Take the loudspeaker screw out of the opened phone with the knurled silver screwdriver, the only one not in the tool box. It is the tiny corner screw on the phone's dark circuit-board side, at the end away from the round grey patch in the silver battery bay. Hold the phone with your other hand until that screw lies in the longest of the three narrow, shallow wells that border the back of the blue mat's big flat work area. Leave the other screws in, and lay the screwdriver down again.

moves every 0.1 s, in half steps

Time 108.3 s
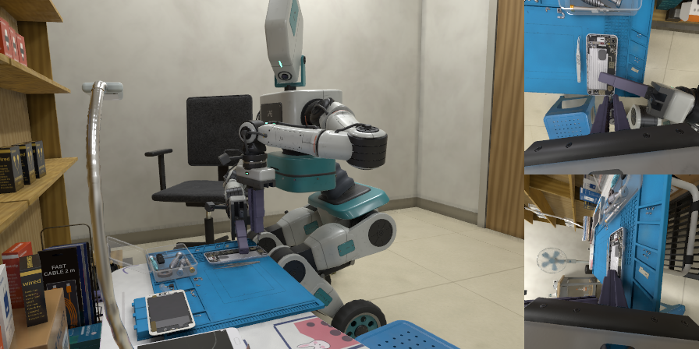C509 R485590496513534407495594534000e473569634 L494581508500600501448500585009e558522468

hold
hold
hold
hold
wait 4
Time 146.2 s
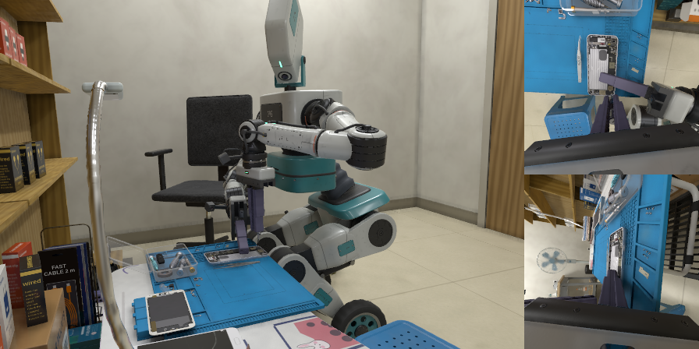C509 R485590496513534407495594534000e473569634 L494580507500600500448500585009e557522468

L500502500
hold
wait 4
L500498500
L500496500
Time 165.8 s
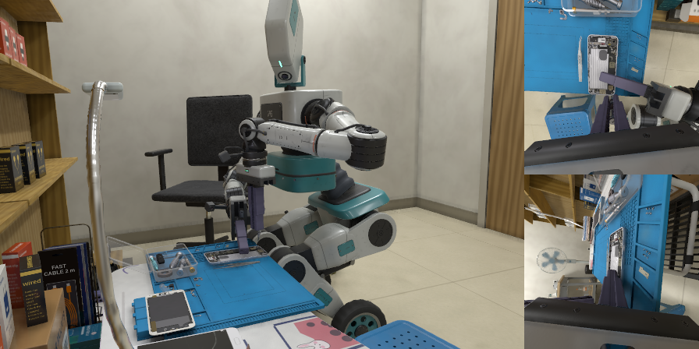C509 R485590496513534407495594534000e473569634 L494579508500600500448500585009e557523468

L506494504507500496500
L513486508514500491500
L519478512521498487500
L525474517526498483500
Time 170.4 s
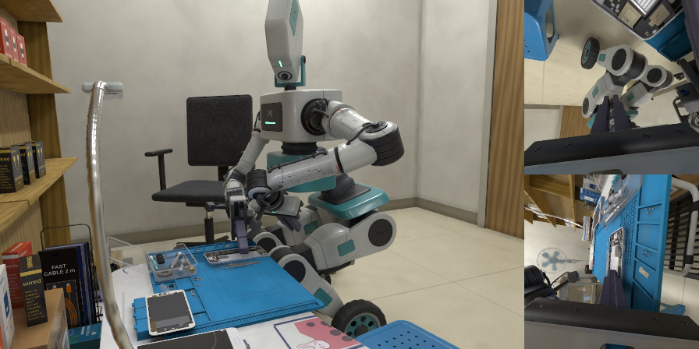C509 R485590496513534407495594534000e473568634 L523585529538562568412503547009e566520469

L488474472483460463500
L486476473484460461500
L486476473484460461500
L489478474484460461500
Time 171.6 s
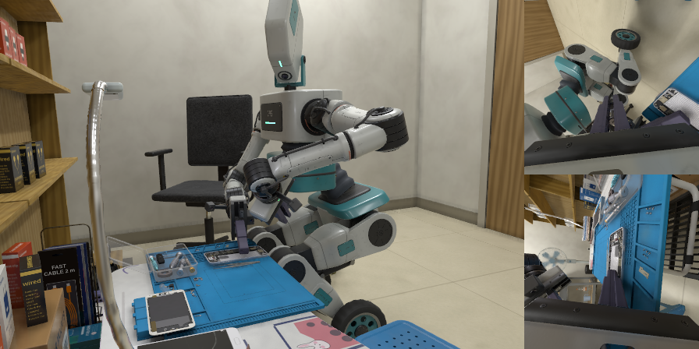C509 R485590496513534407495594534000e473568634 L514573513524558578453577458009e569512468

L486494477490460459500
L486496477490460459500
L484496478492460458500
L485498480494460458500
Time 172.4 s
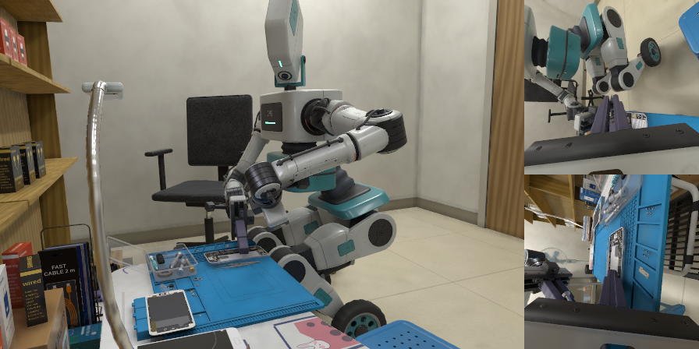C509 R485590496513534407495594534000e473568634 L507572503511555583537575445009e568513468

L483506482498460456500
L483508482498460456500
L483510482498462456500
L483512482500462458500
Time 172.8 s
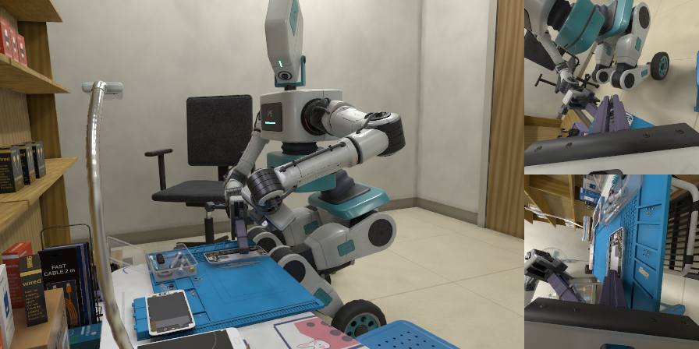C509 R485590496513534407495594534000e473568634 L503574499504553585573556461009e567515468

L483512482502460457500
L484514484502460457500
L483516487502462457500
L483520487504462456500
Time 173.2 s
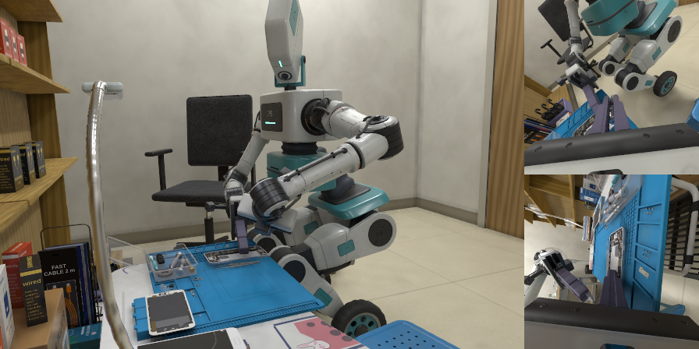C509 R485590496513534407495594534000e473568634 L499577496496551586595528487009e566517468

L483522487505464458500
L483522489503466461500
L486516490502474470500
L491512492502482480500
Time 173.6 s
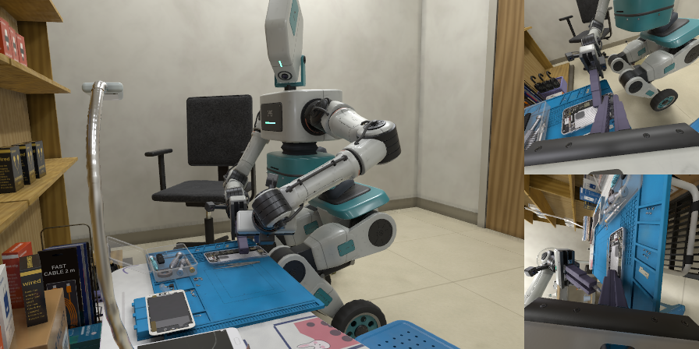C509 R485590496513534407495594534000e473568634 L496581494490551586599502510009e565519468

L497506497501490491500
L500502500501496497500
hold
hold
hold
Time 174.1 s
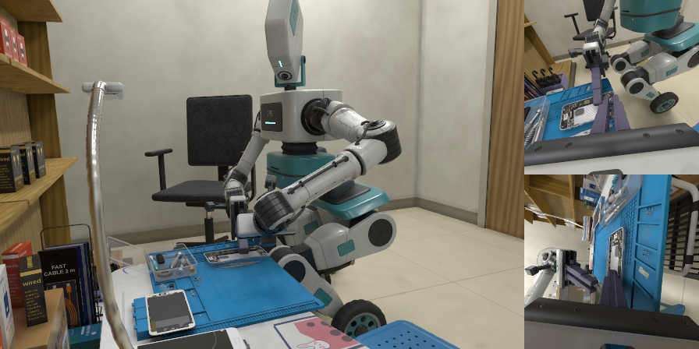C509 R485590496513534407495594534000e473568634 L496582494489550586599500513009e565519469

L499506504
L499510509
L499512511
L499512511
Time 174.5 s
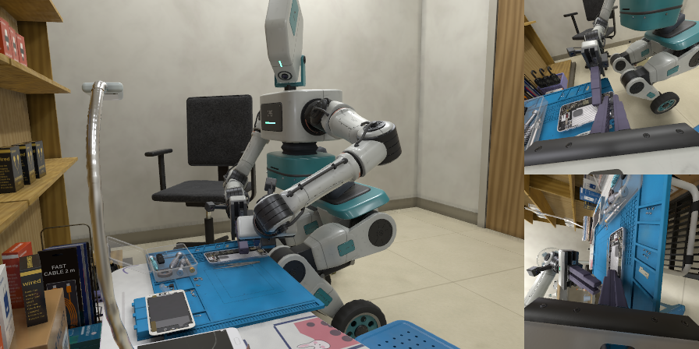C509 R485590496513534407495594534000e473568634 L496584495489550586599500513009e565520469

L499510509
L498506507
L498504505
hold
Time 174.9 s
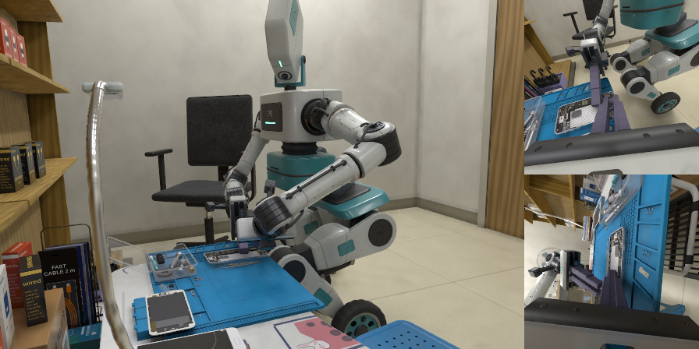C509 R485590496513534407495594534000e473568634 L496585497489550586599500513009e565520469

L501502502
hold
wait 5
L498502501
hold
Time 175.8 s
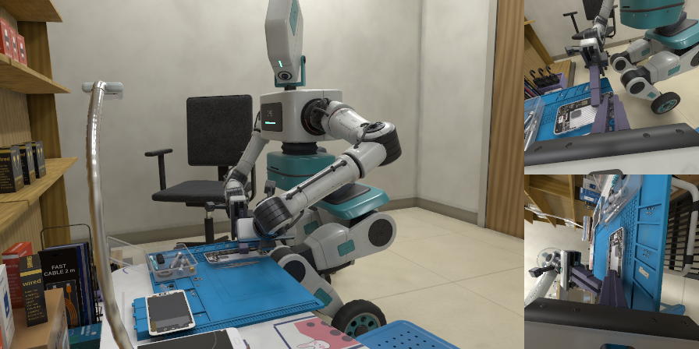C509 R485590496513534407495594534000e473568634 L496586497489550586599500513009e565521469

L499502503
hold
L501502502
hold
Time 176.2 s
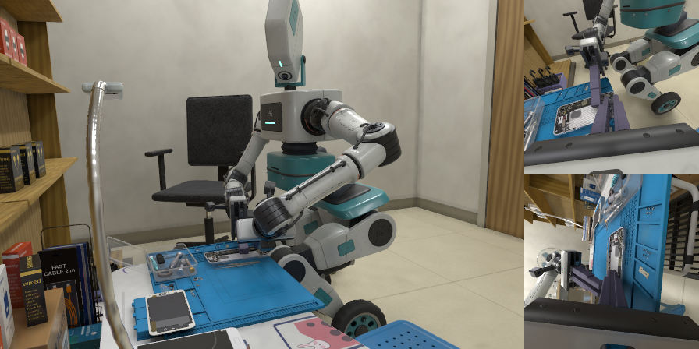C509 R485590496513534407495594534000e473568634 L496586497489550586599500513009e565521469

hold
hold
hold
L498500501
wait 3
L500502500
L501502502
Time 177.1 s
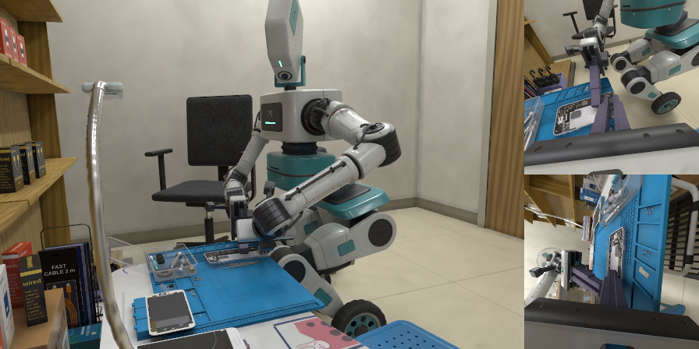C509 R485590496513534407495594534000e473568634 L495586498489550586599500513009e565521469

hold
hold
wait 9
L500498500
hold
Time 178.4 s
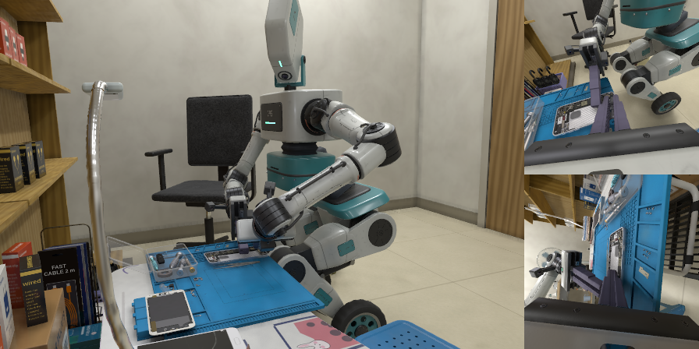C509 R485590496513534407495594534000e473568634 L495586498489550586599500513009e565521469

L499496498
L499496496
L501496496
L501496497
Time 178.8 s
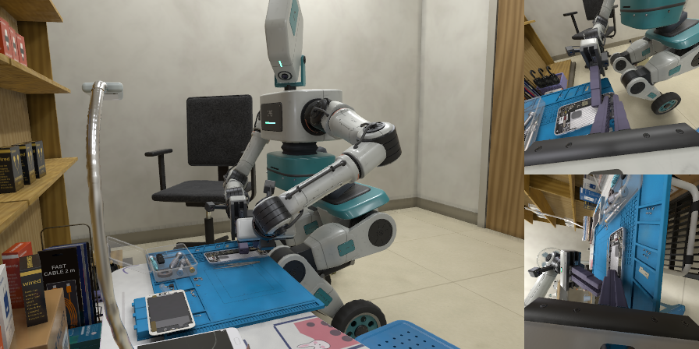C509 R485590496513534407495594534000e473568634 L495585497489550586599500513009e565520469

L501496497
L499496498
L499498498
hold
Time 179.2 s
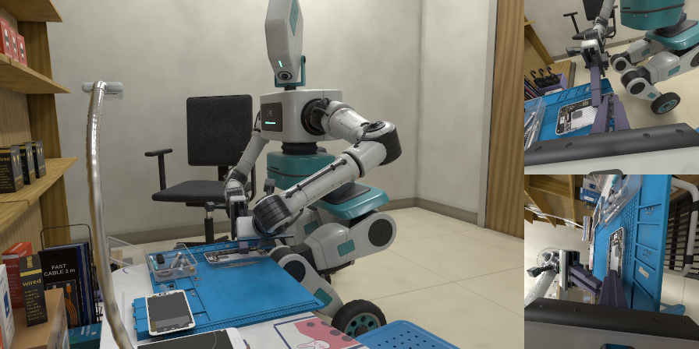C509 R485590496513534407495594534000e473568634 L495585497489550586599500513009e565520469

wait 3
L500502500
L500504500
L500506500
L501506502
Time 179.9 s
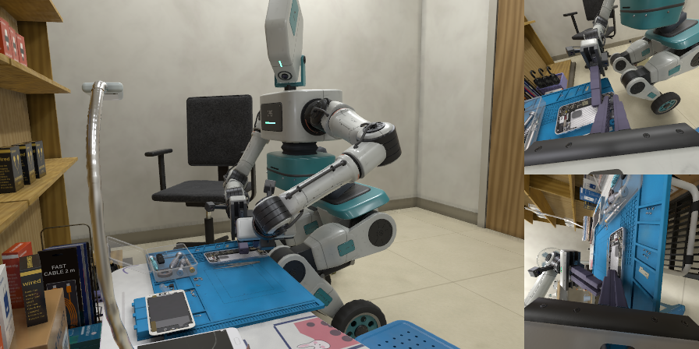C509 R485590496513534407495594534000e473568634 L495585497489550586599500513009e565521469

L501506502
L499504503
L499502503
L501502502
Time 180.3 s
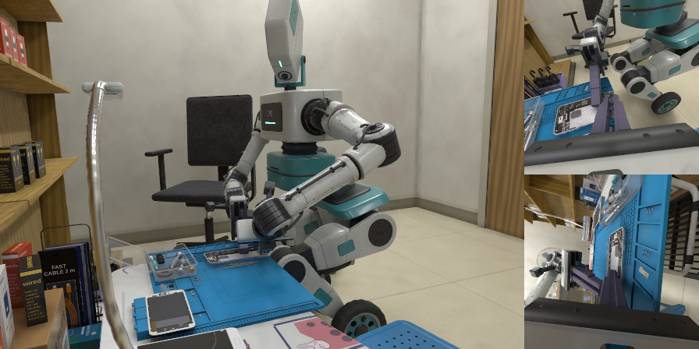C509 R485590496513534407495594534000e473568634 L495586497489550586599500513009e565521469

hold
L500500500
hold
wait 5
L499500503
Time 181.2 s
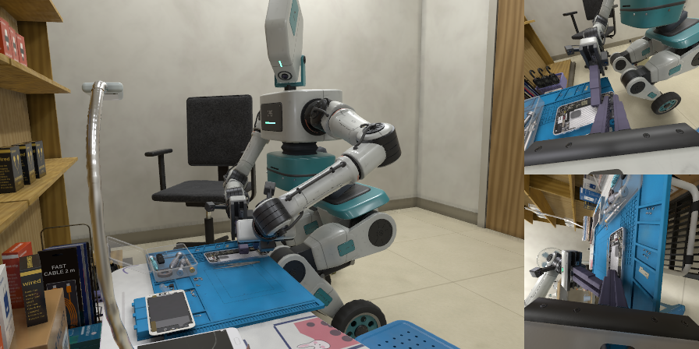C509 R485590496513534407495594534000e473568634 L495586498489550586599500513009e565521469

L499502503
L501502502
hold
L501500502
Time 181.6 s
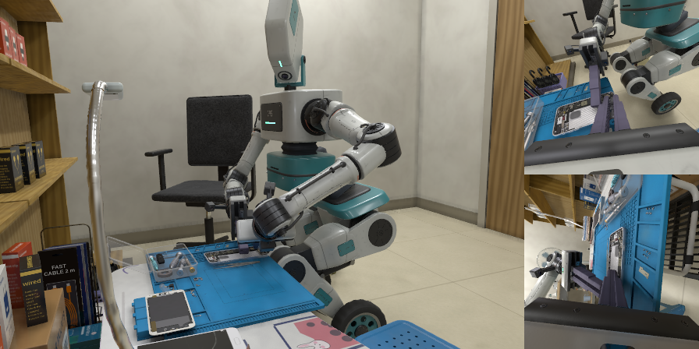C509 R485590496513534407495594534000e473568634 L495586498489550586599500513009e565521469

hold
hold
hold
hold
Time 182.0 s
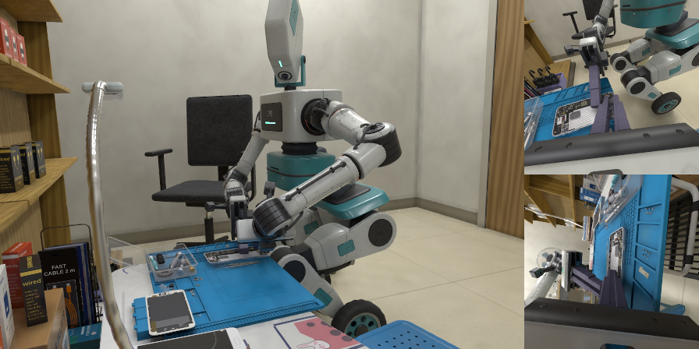C509 R485590496513534407495594534000e473568634 L495586498489550586599500513009e565521469

hold
hold
hold
hold
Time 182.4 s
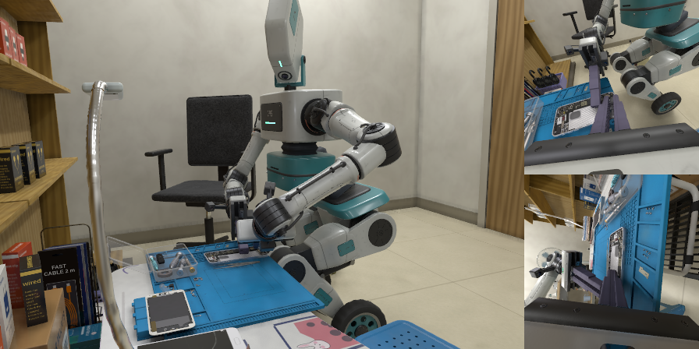C509 R485590496513534407495594534000e473568634 L495586498489550586599500513009e565521469

hold
hold
hold
hold
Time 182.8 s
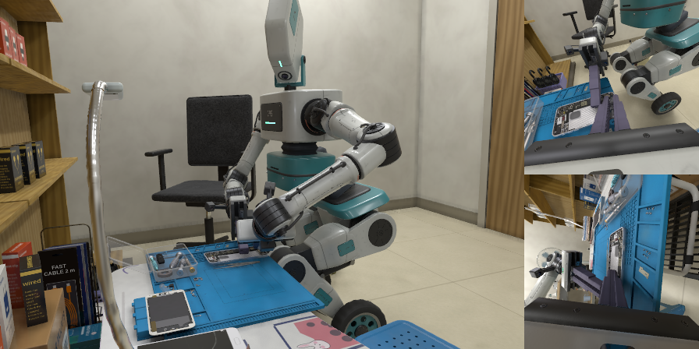C509 R485590496513534407495594534000e473568634 L495586498489550586599500513009e565521469

hold
hold
hold
L499498498
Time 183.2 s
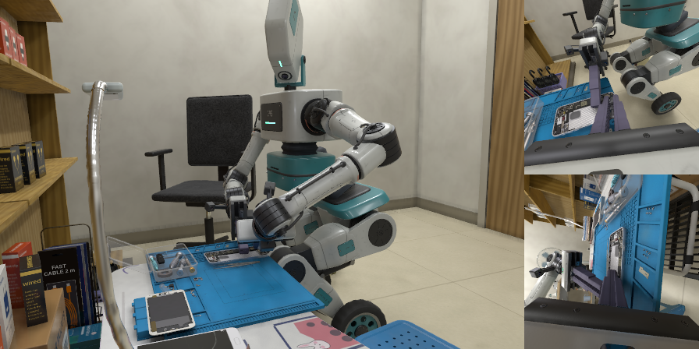C509 R485590496513534407495594534000e473568634 L495586498489550586599500513009e565521469

hold
L499498498
L499496498
L501496497
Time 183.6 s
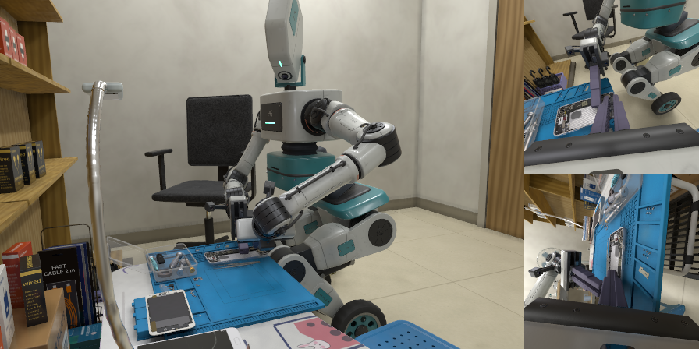C509 R485590496513534407495594534000e473568634 L495586498489550586599500513009e565521469

L501496497
L501496497
L499496498
L499498498
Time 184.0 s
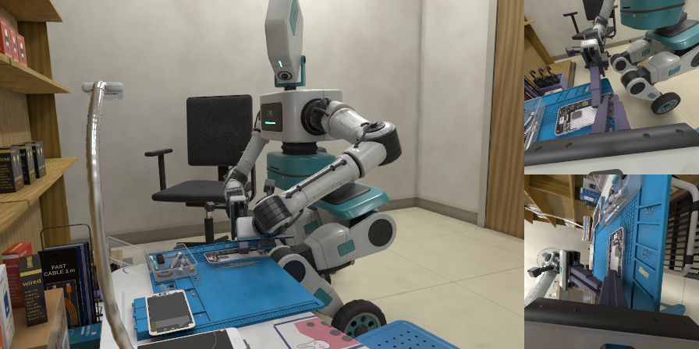C509 R485590496513534407495594534000e473568634 L495585497489550586599500513009e565520469

hold
hold
L500500500
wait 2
L504486488499504503500
L509474478499508509500
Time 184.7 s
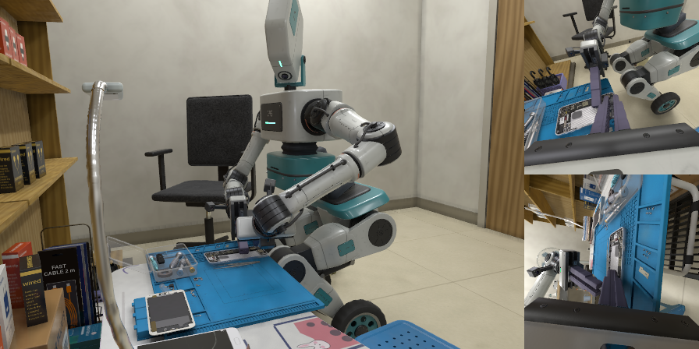C509 R485590496513534407495594534000e473568634 L496584496490550586599501512009e565520469

L512472485497520522500
L514476504495532535500
L517476511495538542500
L519478512496538544500
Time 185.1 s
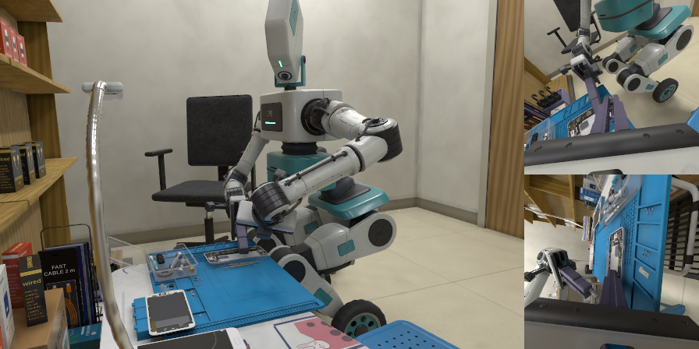C509 R485590496513534407495594534000e473568634 L499578496495552586597524491009e566518468

L518482515496538544500
L517484518498540543500
L517486518500540544500
L517488518500540544500
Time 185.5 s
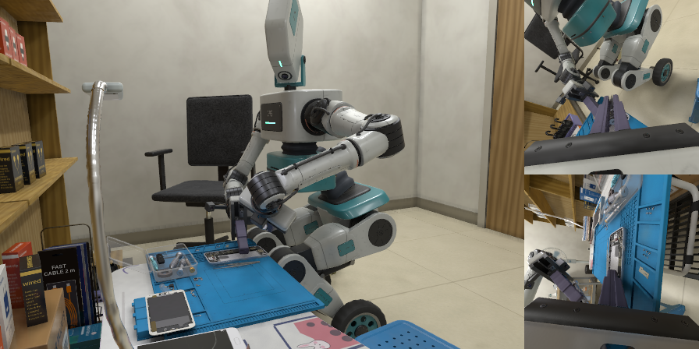C509 R485590496513534407495594534000e473568634 L503574499503553585576554464009e567516468

L518490517500540544500
L518492517502540544500
L517494518502540544500
L517496518502540544500
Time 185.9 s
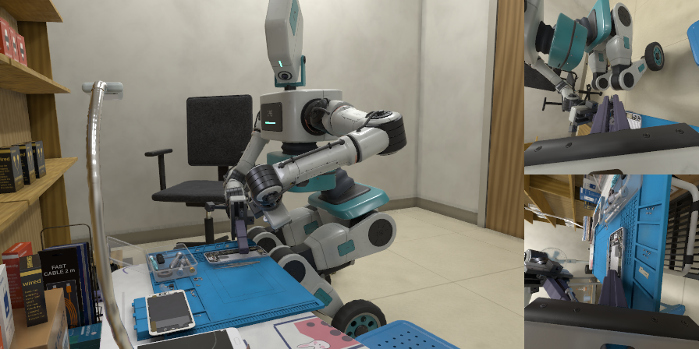C509 R485590496513534407495594534000e473568634 L506572503511555583541574446009e568514468

L517496519504540543500
L515498520506540542500
L515500520507540544500
L515502520509540544500
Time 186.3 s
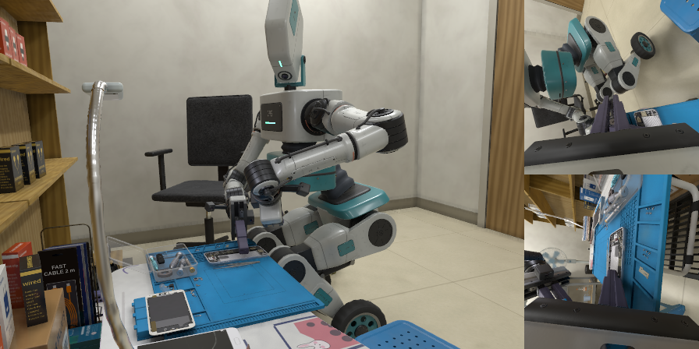C509 R485590496513534407495594534000e473568634 L510572507518556581497582443009e569513468

L516504522508540542500
L516506522508540542500
L514506523510540543500
L514508523512540542500
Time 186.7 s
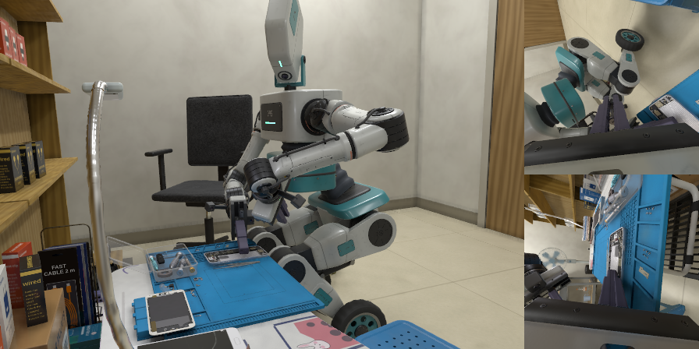C509 R485590496513534407495594534000e473568634 L513573512524558578455578456009e569513468

L516510522512542540500
L514512523512542540500
L513514525512540542500
L513516525514540542500
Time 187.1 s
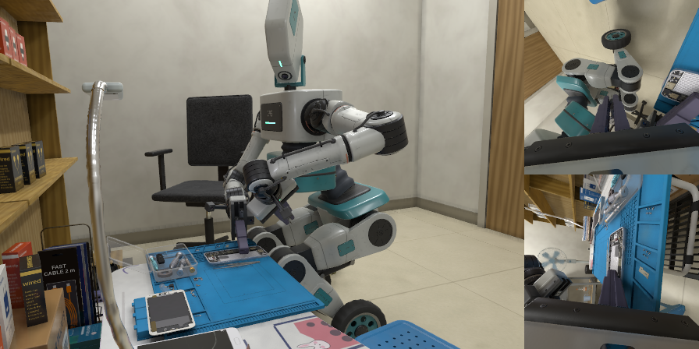C509 R485590496513534407495594534000e473568634 L517576518530559575423561483009e569514469

L515516525514540540500e497500499
L515518525514540540500
L513518525516540541500
L514522527518542540500
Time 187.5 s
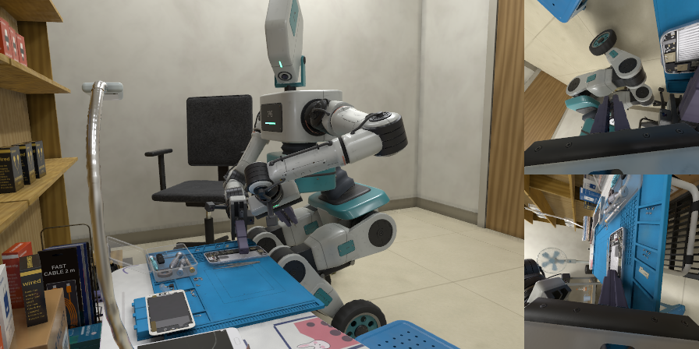C509 R485590496513534407495594534000e473569634 L520580523534560572407534515009e568515469

L512524528517542538500
L512524528516542539500
L512526528517540538500
L512530528519540538500
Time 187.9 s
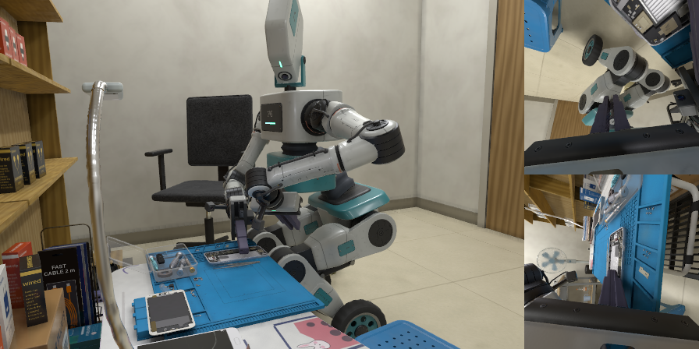C509 R485590496513534407495594534000e473569634 L523585529538562568412503547009e567520469

L510532530519540536500
L510530528516538535500
L507522521514528527500
L505516513510518518500
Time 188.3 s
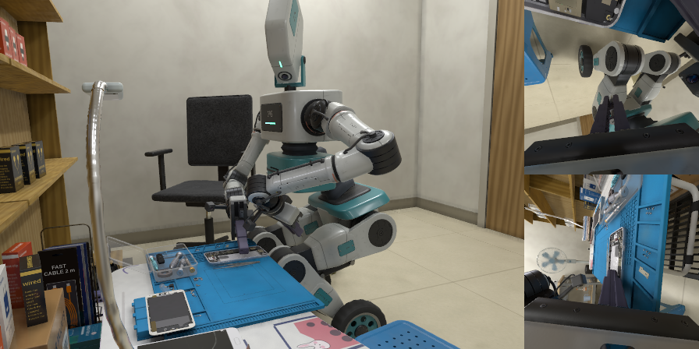C509 R485590496513534407495594534000e473569634 L525591535541563566430476567009e565525470

L502508506505510509500
L501502502
hold
hold
hold
